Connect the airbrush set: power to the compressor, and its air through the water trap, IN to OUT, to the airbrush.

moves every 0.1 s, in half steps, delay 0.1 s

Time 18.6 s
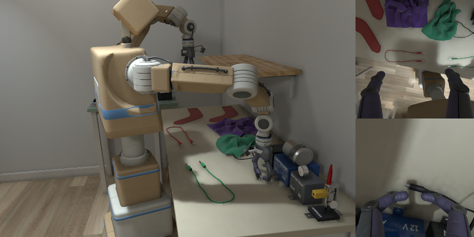C519 R576647495500600500468500595024t500479630i500520631e547543462 L513561600500600500534500406126t500575646i500426647e465482630

R476494502500482500500
R484488501500494500500
R492472501500522500500
R496458502500552500500
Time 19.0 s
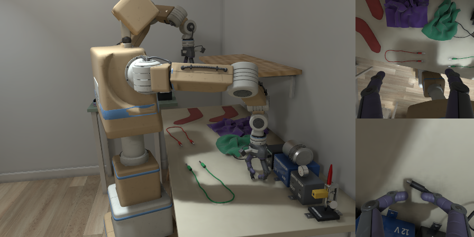C519 R572644496500600500466500594024t500479630i500520631e547541459 L513561600500600500534500406126t500575646i500426647e465482630

R495464504500574500500
R492482501499586502500
R490490500499592502500e500508500
R492490501500594500500e498504496
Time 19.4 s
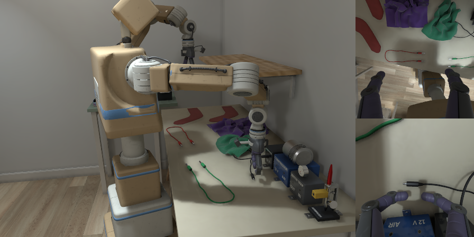C519 R571640496500600500525500597024t500479630i500520631e547541457 L513561600500600500534500406126t500575646i500426647e465482630

R490490503500594500500
R490490503500594500500
R492492501500586500500
R492492501500582500500
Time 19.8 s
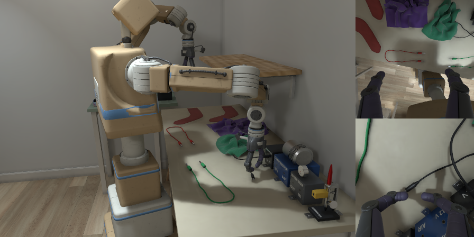C519 R570638496500600500580500560024t500479630i500520631e546543455 L513561600500600500534500406126t500575646i500426647e465482630

R492492501500566500500
R494492501500552500500
R496494499500534500500
R497496500500522500500
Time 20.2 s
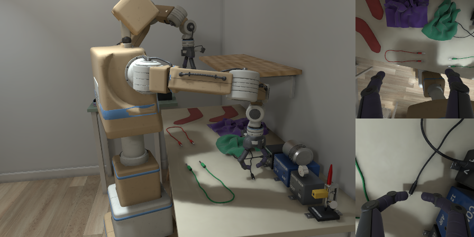C519 R569637496500600500597500525024t500479630i500520631e546545454 L513561600500600500534500406126t500575646i500426647e465482630

R496496502500512500500
hold
hold
hold
R496502499498512499500
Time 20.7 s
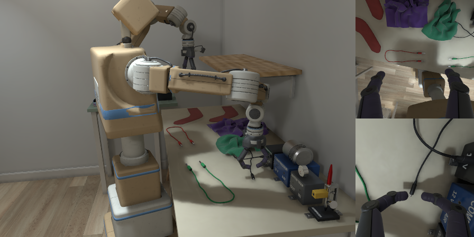C519 R569637496500600500598500520024t500479630i500520631e546545454 L513561600500600500534500406126t500575646i500426647e465482630

R496508499498524499500e499504504
R494514501500532500500e501508508
R494516501500536500500
R494518501500528500500
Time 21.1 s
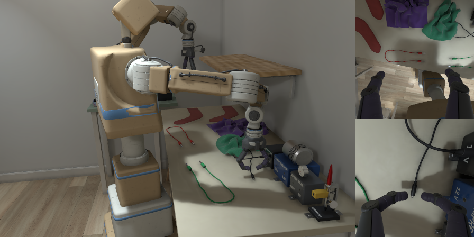C519 R569640496500600500600500501024t500479630i500520631e546547455 L513561600500600500534500406126t500575646i500426647e465482630

R494520501501518498500
R496524499
R498522499t500506500i500495500
R497516500
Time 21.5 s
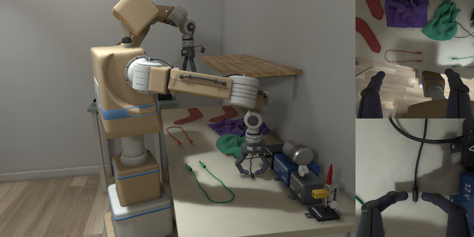C519 R568645496500600500599500490024t500479630i500520631e545551455 L513561600500600500534500406126t500575646i500426647e465482630

R497508500i500495500
Rt500503500i500495500
R499500502t500502500i500495500
Rt500502500i500495500
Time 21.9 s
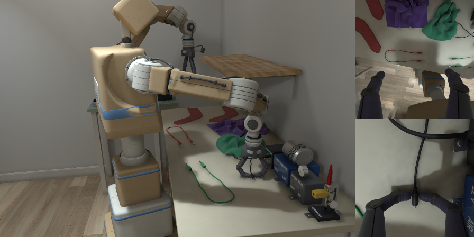C519 R568647496500600500599500490012t500486630i500514631e545552455 L513561600500600500534500406126t500575646i500426647e465482630

R496500502t500500501i500498500
Rt500508495i500486492
Rt500517488i500474480
R497500500t500523481i500467468
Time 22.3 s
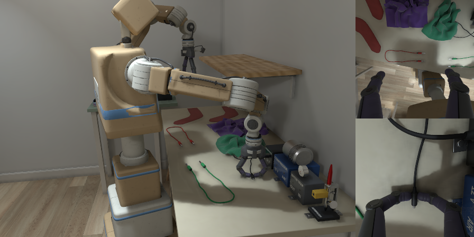C519 R568647496500600500599500490007t500487629i500511630e545552455 L513561600500600500534500406126t500575646i500426647e465482630

Ri500468471
R497494500t500523483i500467471
R498474499498498499500t500522484
R500456500498490499500
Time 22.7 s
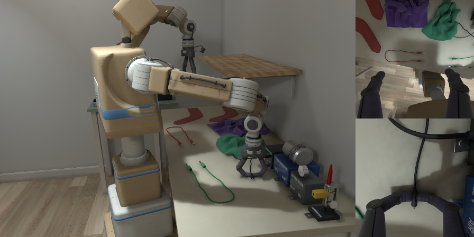C519 R568647496500600500600500490004t500489628i500510629e545551455 L513561600500600500534500406126t500575646i500426647e465482630

R504454501500466500500i500466469
R510462500499442502500
R514476501499424502500
R516490502500416500500e507478520
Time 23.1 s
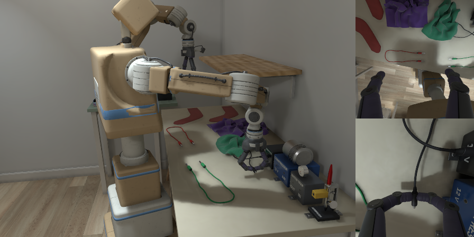C519 R570639496501600500598500520004t500489628i500510629e546546455 L513561600500600500534500406126t500575646i500426647e465482630

R517494500500410500500
R517494500500410500500
R516494502500408500500
R514494501500410500500
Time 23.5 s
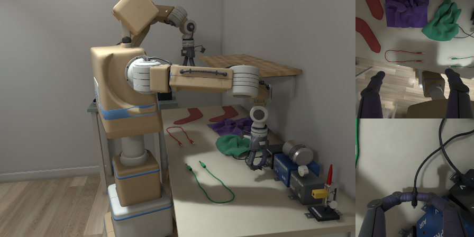C519 R574638496500600500565500576004t500489628i500510629e547542459 L513561600500600500534500406126t500575646i500426647e465482630

R514494501500416500500
R514496501500422500500e502482524
R514496501500436500500e504486525
R514494501500450497500
